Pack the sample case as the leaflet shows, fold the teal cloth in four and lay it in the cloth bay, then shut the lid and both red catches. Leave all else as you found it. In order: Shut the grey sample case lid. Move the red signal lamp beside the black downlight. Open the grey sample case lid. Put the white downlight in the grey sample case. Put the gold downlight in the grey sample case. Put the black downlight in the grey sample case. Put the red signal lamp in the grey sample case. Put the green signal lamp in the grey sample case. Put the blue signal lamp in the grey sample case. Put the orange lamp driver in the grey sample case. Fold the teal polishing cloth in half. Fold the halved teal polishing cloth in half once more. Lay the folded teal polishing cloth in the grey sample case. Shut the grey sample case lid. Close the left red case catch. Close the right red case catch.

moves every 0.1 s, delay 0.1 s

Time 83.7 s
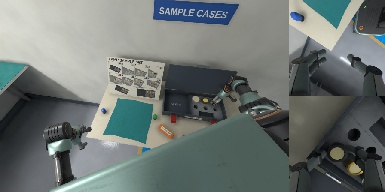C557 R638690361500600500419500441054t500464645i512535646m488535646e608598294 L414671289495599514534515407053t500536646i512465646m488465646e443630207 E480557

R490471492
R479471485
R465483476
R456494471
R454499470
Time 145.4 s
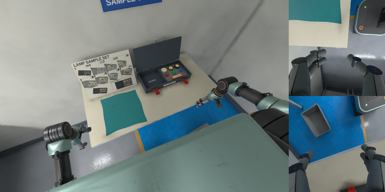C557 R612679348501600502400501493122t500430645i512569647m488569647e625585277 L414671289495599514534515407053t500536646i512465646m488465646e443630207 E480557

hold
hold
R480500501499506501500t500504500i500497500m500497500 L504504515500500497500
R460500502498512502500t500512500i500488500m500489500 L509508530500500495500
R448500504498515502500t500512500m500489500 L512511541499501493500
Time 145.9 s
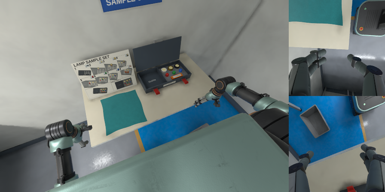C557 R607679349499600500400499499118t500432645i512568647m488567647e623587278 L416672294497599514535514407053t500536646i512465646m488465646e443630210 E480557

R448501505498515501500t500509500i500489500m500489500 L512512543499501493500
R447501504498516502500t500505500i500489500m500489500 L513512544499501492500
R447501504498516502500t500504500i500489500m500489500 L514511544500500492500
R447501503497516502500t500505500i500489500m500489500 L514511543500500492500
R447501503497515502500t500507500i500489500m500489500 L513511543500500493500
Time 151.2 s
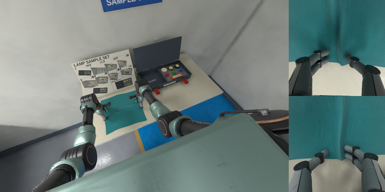C557 R490698360489599499466497594040t500470646i512526647m488528646e530619291 L430698337511599507534503406040t500530645i512473646m488472646e442619258 E480557

Rt500506500i500495500m500495500 Li500505500m500505500
Rt500506500i500495500m500495500 Lt500495500i500505500m500504500
Rt500506500i500495500m500496500 Lt500495500i500505500m500504500
Rt500506500i500495500m500496500 Li500505500m500504500
Rt500506500i500495500m500496500 Lt500496500i500505500m500504500
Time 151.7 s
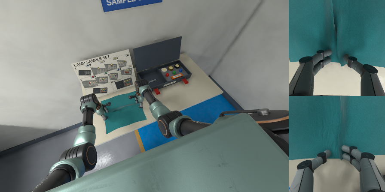C557 R490698360489599499466497594027t500477646i512520647m488521646e530619291 L430698337511599508534503406028t500524645i512480647m488478646e442619258 E480557

Rt500506500i500495500m500496501 Lt500496500i500505500m500504500
Rt500506500i500495500m500496501 Lt500496500i500505500m500504500
Rt500506500i500495500m500496500 Lt500496500i500505500
Rt500506500i500495500m500495500 Lt500496501i500505500m500504501
R501502498t500506500i500495500m500495500 Lt500496501i500505500
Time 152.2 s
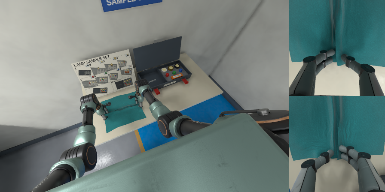C557 R490698360489599499466497594014t500484646i512513647m488517647e530619291 L430698337511599508534504406017t500519645i512487647m488483646e442619258 E480557

Rt500507499i500495500m500495500 Lt500496500i500505500m500504500
Rt500507499i500495500m500494500 Lt500495500i500505500m500505500
Rt500507500i500494500m500494500 Lt500494500i500505500m500505500
Rt500505500i500494500m500495500 Li500505500
Rt500506500i500494500m500494500 Lt500495500i500505500m500504500
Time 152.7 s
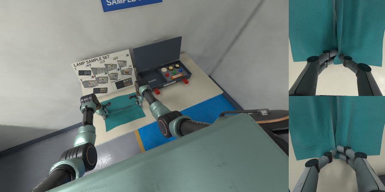C557 R490698360489599499466497594002t500491646i512507647m488512647e530619291 L430698337511599508534504406005t500512646i512494647m488488646e442619258 E480557

Rt500504498i500497498m500498499 Lt500494500i500506500m500505500
Rt500510495i500492496m500493497
Rt500516492i500487494m500488495 Lt500498499m500505500
Rt500519490i500485493m500485494 Lm500506500
Rt500518491 Lt500496498i500504498m500502499
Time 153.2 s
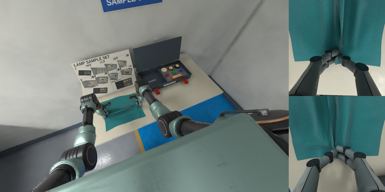C557 R490698360489599499466497594000t500494646i512506647m488508646e530619291 L430697338511599508534504406001t500511647i512497648m488490647e442619258 E480557

Rm500490496 Lt500489496i500508496m500505497
Lt500484493i500512494m500509495
Lt500481491i500515493m500512495
hold
hold
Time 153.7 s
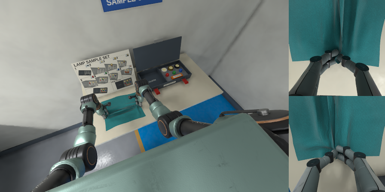C557 R490698360488599499466497594000t500494646i512506647m488507646e530619291 L430698337511599508534504406000t500509646i512497648m488494645e443619258 E480557

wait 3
R502501499
R502499499 L500499498
R502495499 L500496498500500499500
R501490499500500501500 L500490499
R501485499500500502500t500516492 L500485499501500499500
R501482498499500502500 L501481499501500498500t500485493i500514493m500507497
R500481498499500502500 L501481498501500498500t500489495i500510495m500504498
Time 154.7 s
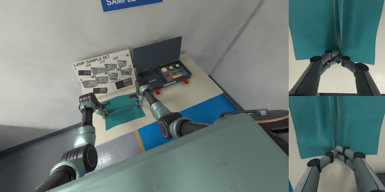C558 R490694359487599499466497594000t500495645i512505647m488507646e531620289 L430694336513599508534503406000t500509646i512497648m488494646e443620256 E480557

R500487499 L500488499t500491496i500509496m500502499
R500494499 L500495499
L500498500m500503499
hold
hold
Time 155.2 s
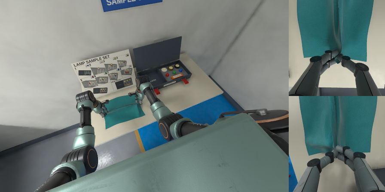C557 R490689359485599498466497594000t500495646i512505647m488508646e531620288 L430689337514599509534503406000t500509646i512497648m488494646e443621255 E480557

hold
R500489501500500501500 L500489500501500499500
R499479503500500502500 L499479502502500498500
R499470505501501503500 L498470504502500497500
R498465507501501504500 L498464507503499496500
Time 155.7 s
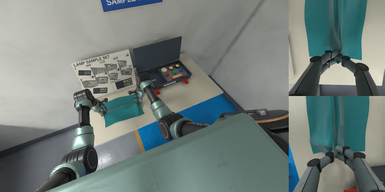C557 R489683360483599498466497594000t500495646i512505647m488508646e532620288 L430684337516598510534504406000t500509646i512497648m488494646e443621255 E480557

R497463509501500504500 L497462509503499498500
R497465510502500502500 L496466510503499499500
R496466511502501502500 L496467512503499500500
R496469511502501502500 L496469511503500500500
R498480507 L498480506
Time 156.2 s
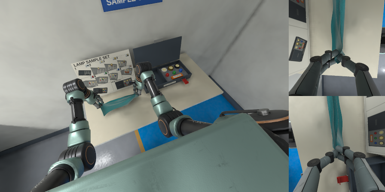C557 R487665366478598501468492594000t500495646i512505647m488508646e531619291 L428665343519597516536509407000t500509646i512497648m488494646e442619258 E480557

R500492502 L499491502
hold
R500499499 L500499499
hold
hold
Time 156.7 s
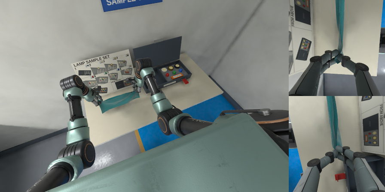C557 R487662367478597502468491594000t500495646i512505647m488508646e530617293 L428661345519597517536509407000t500509646i512497648m488494646e441618260 E480557

hold
hold
hold
hold
hold
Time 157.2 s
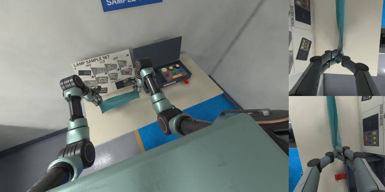C557 R487662367478597502468491594000t500495646i512505647m488508646e530617293 L428662345519597517536509407000t500509646i512497648m488494646e441618260 E480557

hold
hold
hold
hold
hold
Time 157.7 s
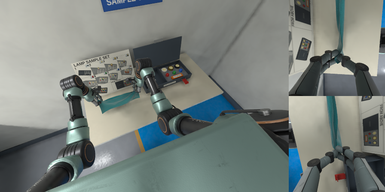C557 R487662367478597502468491594000t500495646i512505647m488508646e530617293 L428662345519597517536509407000t500509646i512497648m488494646e441618260 E480557

hold
R504507489503501502500 L504507489503499500500
R508516479505501504500 L507516479506498500500
R511522472506501505500 L510522472508498500500t500490496
R511523471506502506500 L511523470509498500500
R510525471507502506500 L510524471509498500500
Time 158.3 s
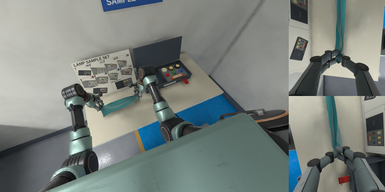C558 R490668360473596508470484594000t500495646i512505647m488508646e534623282 L430668338519595524538516409000t500509646i512497648m488494646e445624248 E480557

R510526473508502505500 L509526473509497501500t500491496
R509527474508503505500 L509527474509497501500
R509527474507503505500 L509527474509497501500
R510527472507503505500 L509527473509497501500
R510525473508503505500 L510525473509498501500
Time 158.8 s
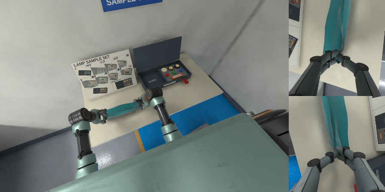C557 R494682347464591522477469592000t500495645i512504647m488508646e542629259 L435682324516590541542531415000t500509646i512496648m488494646e454629226 E480557

R509521476507502505500 L509521476508498501500
R507517480505502504500 L507517480506498501500
R506515483505502503500 L506515482505498501500
R506514483504501502500 L506514483505498501500
R504507489503501501500 L504507489
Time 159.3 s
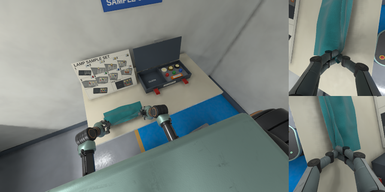C557 R498693336459585534484457589000t500496645i512504647m488508646e549629243 L439693313512584553544543421000t500509646i512496648m488493646e459629209 E480557

L502502495
R500499499500500500500
hold
L500499500
hold
